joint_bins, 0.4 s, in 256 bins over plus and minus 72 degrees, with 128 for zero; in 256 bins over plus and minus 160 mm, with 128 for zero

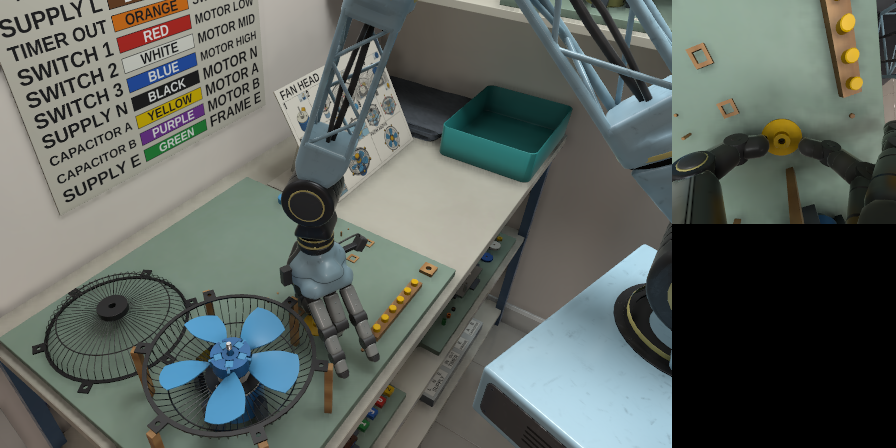R joints -15 40 10 126 -17 18 -135, 511 210 31, -5 1 -100, -99 9 5, 34, tips 0 -30 158, 30 124 157, 0 28 160, -30 125 157. Torso joints 596. Base. Camera -1 584 763, 61 -49 -63, -61 -79 2

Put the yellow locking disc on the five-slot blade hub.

128 129 128 128 128 127 128 51 128 130 127 128 128 128 128 125 128 128 128 128 128 128 128 128
